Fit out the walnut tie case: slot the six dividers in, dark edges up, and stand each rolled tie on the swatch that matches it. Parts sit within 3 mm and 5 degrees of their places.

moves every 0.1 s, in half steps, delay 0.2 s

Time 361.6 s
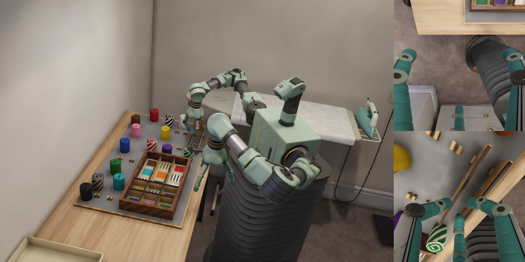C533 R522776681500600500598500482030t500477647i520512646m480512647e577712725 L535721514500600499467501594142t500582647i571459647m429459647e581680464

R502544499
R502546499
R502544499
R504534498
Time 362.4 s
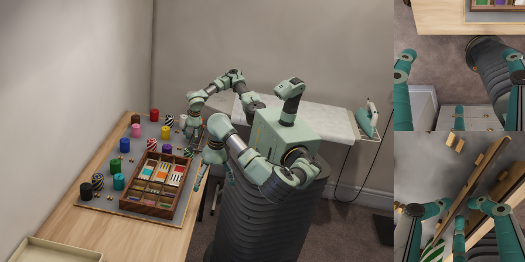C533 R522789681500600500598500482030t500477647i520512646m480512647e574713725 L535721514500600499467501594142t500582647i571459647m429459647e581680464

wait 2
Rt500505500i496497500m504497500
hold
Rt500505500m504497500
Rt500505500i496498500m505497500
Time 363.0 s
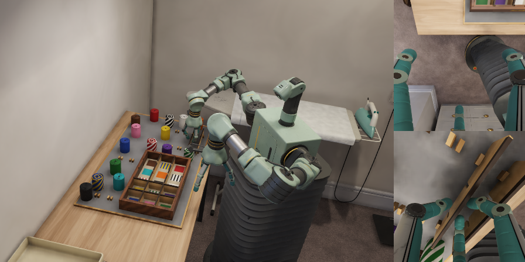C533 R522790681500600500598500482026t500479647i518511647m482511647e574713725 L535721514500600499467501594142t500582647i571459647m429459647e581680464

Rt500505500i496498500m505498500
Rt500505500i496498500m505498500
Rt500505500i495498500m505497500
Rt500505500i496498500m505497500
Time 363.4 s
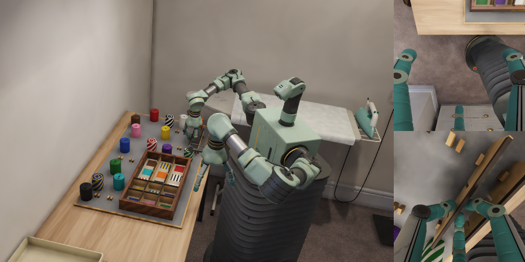C533 R522790681500600500598500482014t500486647i514508647m487508647e574713725 L535721514500600499467501594142t500582647i571459647m429459647e581680464

Rt500501500i495497500m505497500
Rt500500499i495497499m500499499
R504494498i495496499
R502490499i495496499
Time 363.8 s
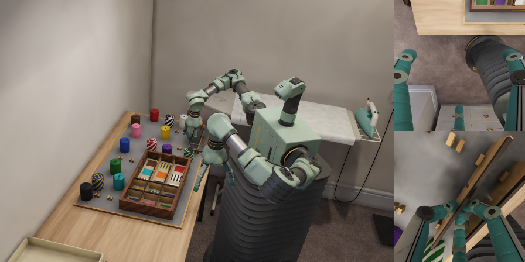C533 R522790681500600500598500482007t500488648i510506647m491506648e574713725 L535721514500600499467501594142t500582647i571459647m429459647e581680464

R502474499t500507497i494496496m508495496
R502458499t500518490i482489486m521487486
R502436499t500527483i472483473m531482474e511500504
R504422498t500528482i470481471m531481472e507500501
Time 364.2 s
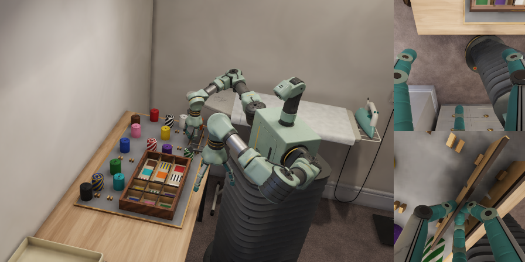C533 R522788681500600500598500482003t500487647i506505646m492505646e574713725 L535721514500600499467501594142t500582647i571459647m429459647e581680464

R504408498t500527482i471482472e504500500
R503404497
R497408488500494500500
R491418476500488500500
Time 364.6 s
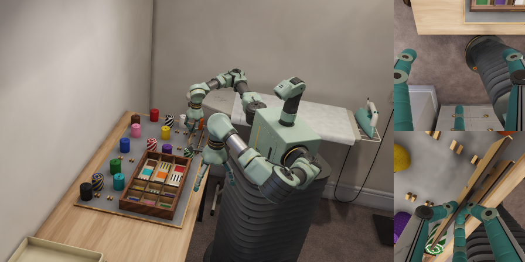C533 R522775681500600500598500482000t500489646i505504645m495504645e576712725 L535721514500600499467501594142t500582647i571459647m429459647e581680464

R482436451500476500500
R474454428500464500500
R462474403500450500500
R454488387500442500500
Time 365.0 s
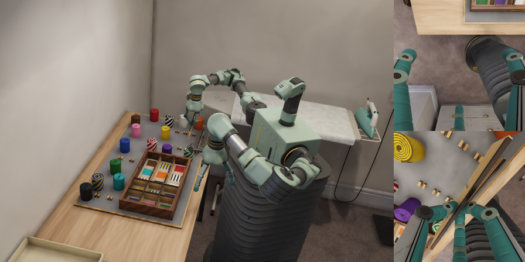C533 R520762676500600500600500490000t500489646i505504645m495504645e573712724 L535721514500600499467501594142t500582647i571459647m429459647e581680464

R451496375500436500500
R450498371500434500500
R450500371500434500500
R450500371500434500500
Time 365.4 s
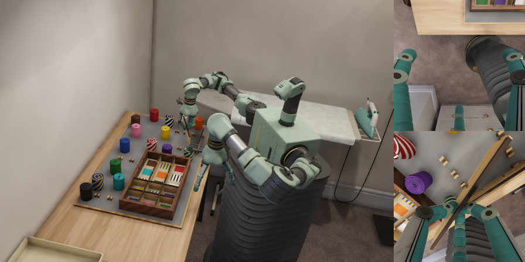C533 R512760658500600500597500524000t500489646i505504645m495504645e552715717 L535721514500600499467501594142t500582647i571459647m429459647e581680464

R450500371498434501500
R450498371499432503500
R450500371500432504500
R450500371501432506500
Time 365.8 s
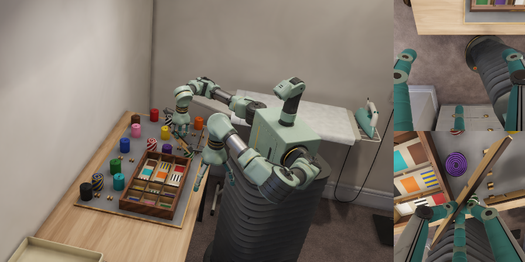C533 R503761636500600500581499559000t500489646i505504645m495504645e531718701 L535721514500600499467501594142t500582647i571459647m429459647e581680464

R450500371503434505500
R450500373503436505500
R454504380503440505500
R458510394502446504500
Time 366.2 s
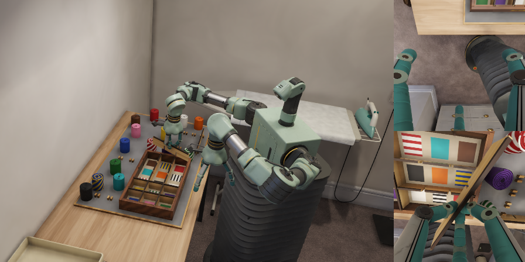C533 R493761614498600501552500585000t500489646i505504645m495504645e516717682 L535721514500600499467501594142t500582647i571459647m429459647e581680464

R469522418502456504500
R479532444500468504500
R489536467501482506500
R496534486
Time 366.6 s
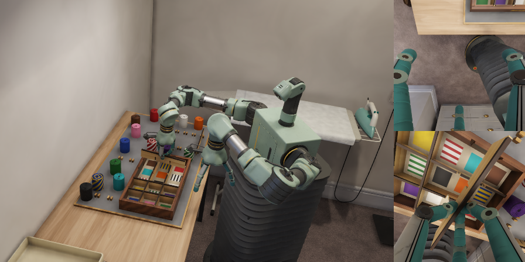C533 R486764597496600502524499597000t500489646i505504645m495504645e507715665 L535721514500600499467501594142t500582647i571459647m429459647e581680464

R500526496
R502516499499500503500
hold
R503502501
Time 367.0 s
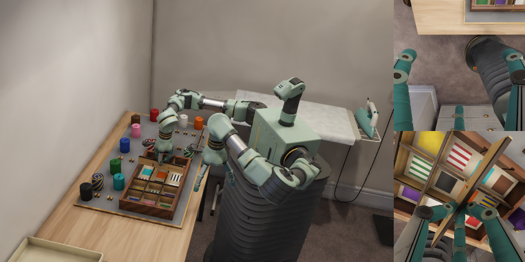C533 R485770594494600502518499598000t500489646i505504645m495504645e506719661 L535721514500600499467501594142t500582647i571459647m429459647e581680464

hold
hold
hold
R503496501
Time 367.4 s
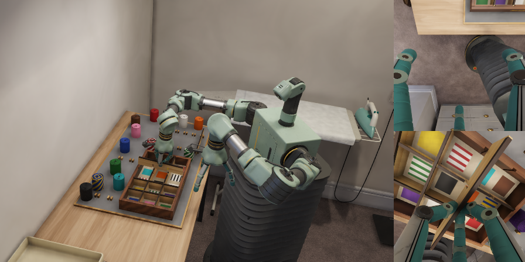C533 R485771594493600501518500598000t500489646i505504645m495504645e506719661 L535721514500600499467501594142t500582647i571459647m429459647e581680464

hold
hold
R503496503
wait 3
R503504501
R503512501499498503500
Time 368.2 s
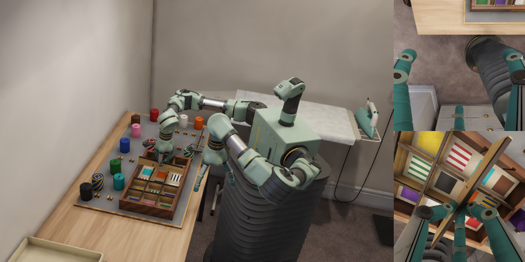C533 R485770594493600501519500598000t500489646i505504645m495504645e507719662 L535721514500600499467501594142t500582647i571459647m429459647e581680464

R504520500
R503520501
R504518500
R504514500
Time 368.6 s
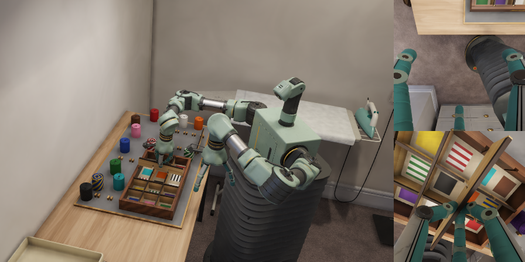C533 R485773594492600501518500598000t500489646i505504645m495504645e507721662 L535721514500600499467501594142t500582647i571459647m429459647e581680464

R507510501
R506506499
R504504500498500496500
R504506500499500494500
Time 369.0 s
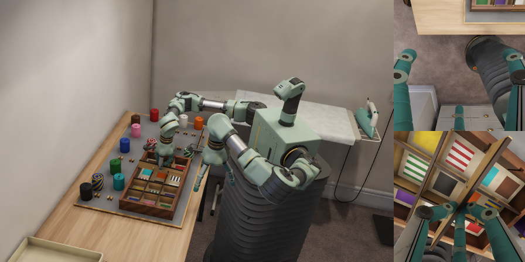C533 R486776595492600501518501598000t500489646i505504645m495504645e507723662 L535721514500600499467501594142t500582647i571459647m429459647e581680464

R503508501498500490500
R503508501498500490500
R500508500
R500508500499500494500
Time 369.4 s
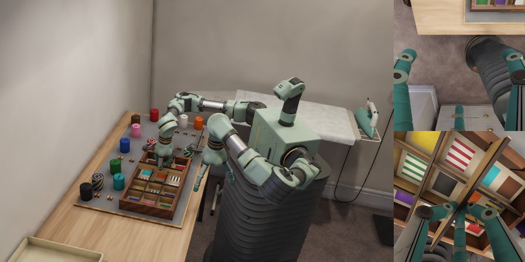C533 R485777595495600500518501598000t500489646i505504645m495504645e507723662 L535721514500600499467501594142t500582647i571459647m429459647e581680464

hold
hold
hold
hold
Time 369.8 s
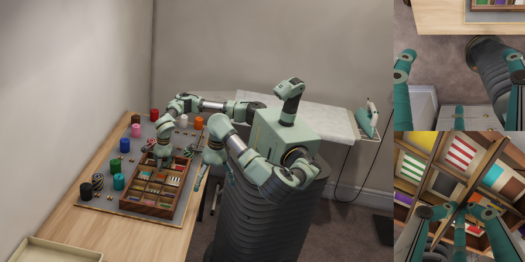C533 R485778595498600499518501598000t500489646i505504645m495504645e507725662 L535721514500600499467501594142t500582647i571459647m429459647e581680464

R503500501
R503504501
R503508501
R504510500
R504512500
R504512500
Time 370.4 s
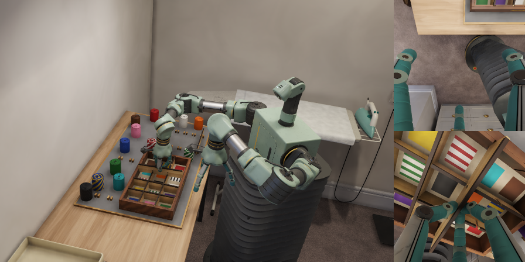C533 R485779595499600499518501598000t500489646i505504645m495504645e507725662 L535721514500600499467501594142t500582647i571459647m429459647e581680464

R504512500
R504512500
R504512500
R503512501
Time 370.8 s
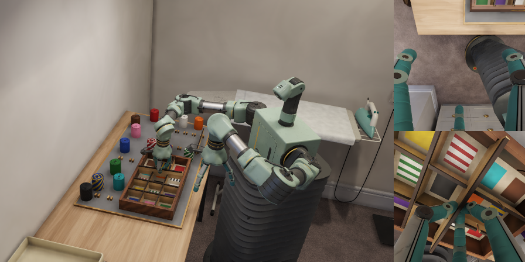C533 R485782595499600499518501598000t500489646i505504645m495504645e507726662 L535721514500600499467501594142t500582647i571459647m429459647e581680464

R503512501
R503510501
R503510501
R503512501
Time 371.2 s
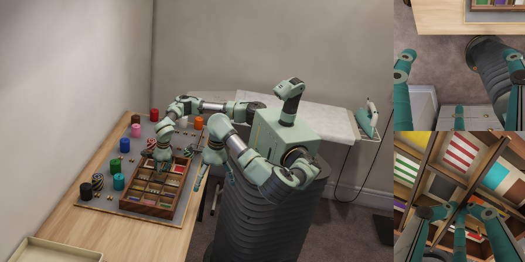C533 R485784595499600499518501598000t500489646i505504645m495504645e507728662 L535721514500600499467501594142t500582647i571459647m429459647e581680464

R503512501
R503512501
R503508501
hold
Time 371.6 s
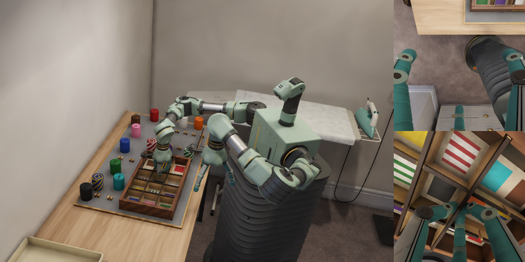C533 R485786595499600499518501598000t500489646i505504645m495504645e508729662 L535721514500600499467501594142t500582647i571459647m429459647e581680464

hold
hold
R501498502
hold
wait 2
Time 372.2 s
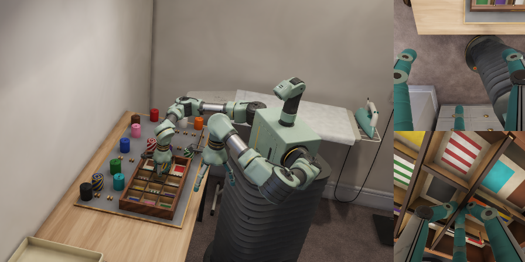C533 R485787595499600499518501598000t500489646i505504645m495504645e508730662 L535721514500600499467501594142t500582647i571459647m429459647e581680464

R503500501t500523485i474484477m526484477
R502502499t500510495i488493492m512493492
Rt500499500i501500500m499500500
R503498501t500498500i503501500m497501500
R501490502t500497500i504501500m496501500
R503478501t500497500i504501500m496501500
R505460506500502500500t500490499i513506500m488506500
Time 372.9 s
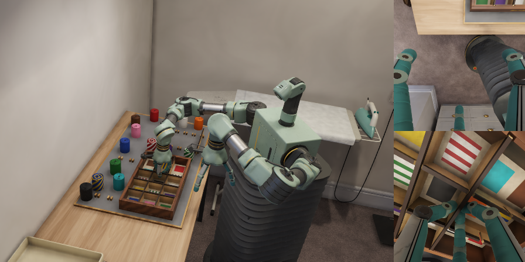C533 R485787595498600499518501598004t500487646i507505646m493505645e508730662 L535721514500600499467501594142t500582647i571459647m429459647e581680464

R512450516500508500500t500490500m489506501
R519448537500520500500t500494500i509505501
R531454558499530498500i504502501m496502501
R543466584499542498500
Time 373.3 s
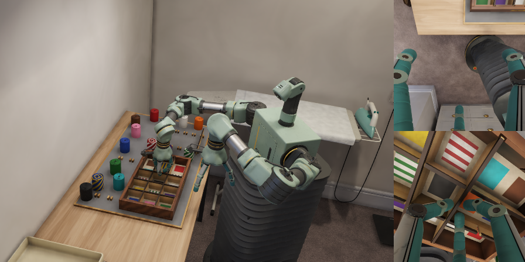C533 R485783596499600499519501598023t500478646i516509646m484509645e508727663 L535721514500600499467501594142t500582647i571459647m429459647e581680464

R553476601501552497500
R558486612501558497500
R561490617501560497500
R561492617501562497500
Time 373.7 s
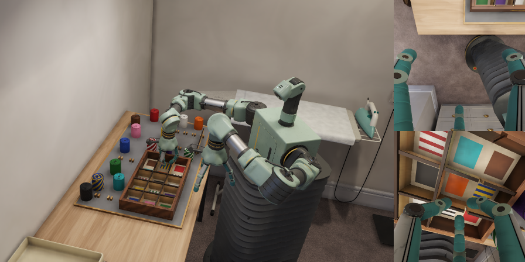C533 R491776608499600499540501592030t500477646i520511646m480511646e512725675 L535721514500600499467501594142t500582647i571459647m429459647e581680464

R561492619501562497500
R561490617502562499500
R561490619502562499500
R563490618502562499500
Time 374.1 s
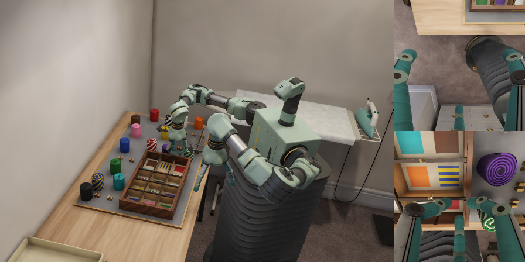C533 R501775627500600500570500572030t500477646i520511646m480511646e524725694 L535721514500600499467501594142t500582647i571459647m429459647e581680464

R563490618500562500500
R562490617500560500500
R562490617500560500500
R563490614500560500500
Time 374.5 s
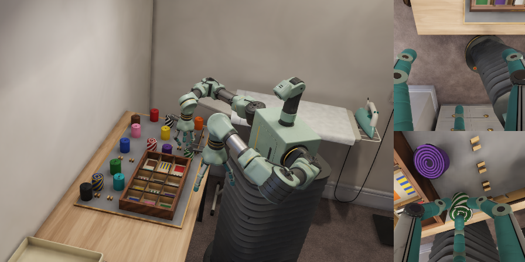C533 R512774648500600500591500542030t500477646i520511646m480511646e542721711 L535721514500600499467501594142t500582647i571459647m429459647e581680464

R567492608502560499500
R569496594502554499500
R570500576500546500500
R559506552500534500500
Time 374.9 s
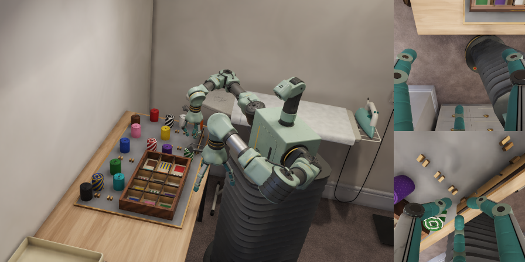C533 R522773667500600500600500508030t500477646i520511646m480511646e566712722 L535721514500600499467501594142t500582647i571459647m429459647e581680464

R547508531500524500500
R529508515500514500500
R516506506
hold
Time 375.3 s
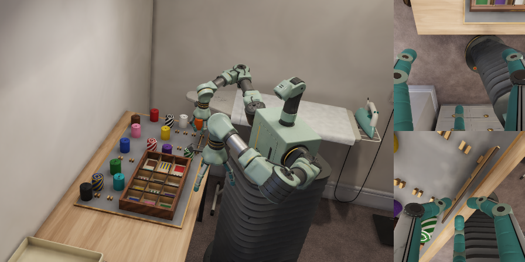C533 R532774678500600500599500485030t500477646i520511646m480511646e583705726 L535721514500600499467501594142t500582647i571459647m429459647e581680464

hold
hold
hold
hold
hold
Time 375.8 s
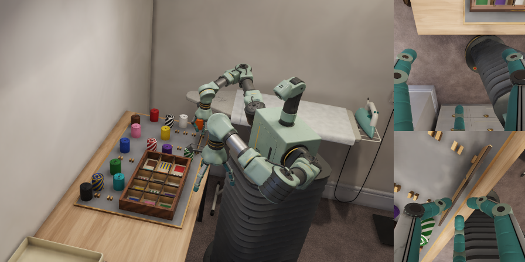C533 R534775679500600500598500482030t500477646i520511646m480511646e585704726 L535721514500600499467501594142t500582647i571459647m429459647e581680464

R503498497
hold
hold
R502498499
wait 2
R502502499
R504510498
R504522500502502499500
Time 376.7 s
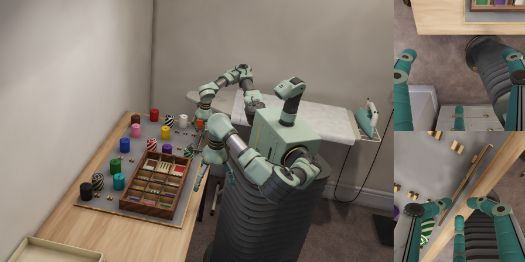C533 R534775678500600500598500482030t500477646i520511646m480511646e585704726 L535721514500600499467501594142t500582647i571459647m429459647e581680464

R504534500
R504540500
R503544501
R503544501
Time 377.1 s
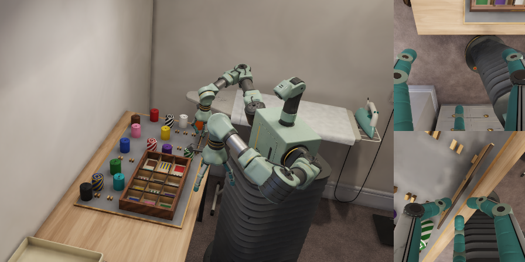C533 R534779678500600500598500481030t500477646i520511646m480511646e584705726 L535721514500600499467501594142t500582647i571459647m429459647e581680464

R503544501
R502534499
R502524499
hold
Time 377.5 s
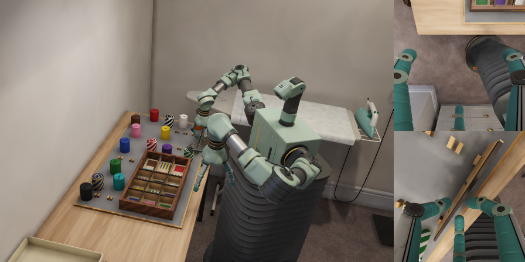C533 R534787679501600500598500481030t500477646i520511646m480511646e582706726 L535721514500600499467501594142t500582647i571459647m429459647e581680464

hold
R504498498
hold
hold
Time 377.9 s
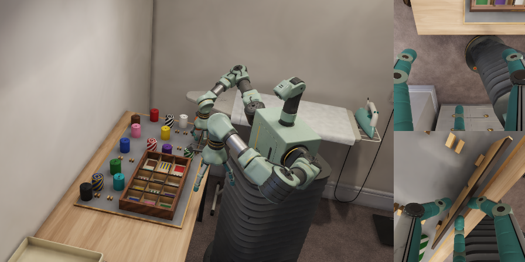C533 R534790679500600500598500481030t500477646i520511646m480511646e581707725 L535721514500600499467501594142t500582647i571459647m429459647e581680464

hold
Rt500504500i496498500m504498500
hold
Rt500504500i496498500
Rt500504500i496498500m504498500
Rt500504500i496498500m504498500
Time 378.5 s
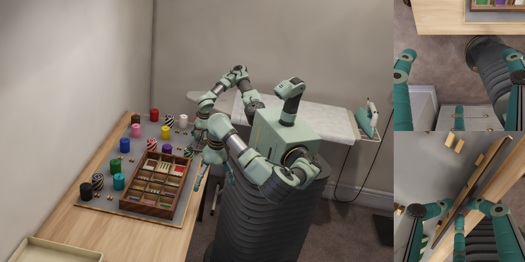C533 R534790679500600500598500481023t500480646i517510647m483510646e581707726 L535721514500600499467501594142t500582647i571459647m429459647e581680464

Rt500504500i496497500m504498500
R502496499500498500500t500504500i496497500m504497500
Rt500504500i496497500m504497500
Rt500504500i495498500m504497500
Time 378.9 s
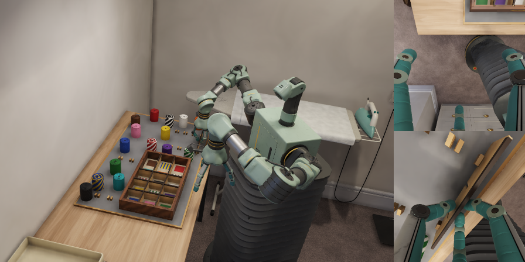C533 R534790679500600500598500481014t500485646i513507647m487508646e581707726 L535721514500600499467501594142t500582647i571459647m429459647e581680464

Rt500500501i495497500m504498500
R502494499t500499500i495497500m500500499
R502490499498502501500i495496499m499500499e505504502
R502474499t500508497i492495495m507495496e512504503
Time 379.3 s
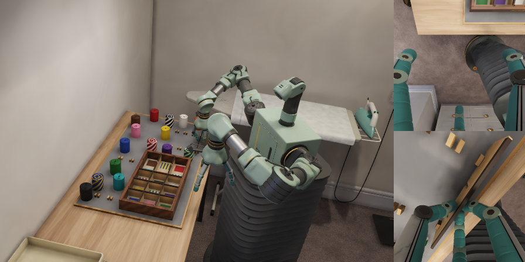C533 R534790679501600500598499482007t500487647i509506647m491506647e581707725 L535721514500600499467501594142t500582647i571459647m429459647e581680464

R504458498t500519491i481488485m520488487
R504436498t500528483i472483473m530483475
R502420499t500528481i470481470m531482472
R498410501m530482473
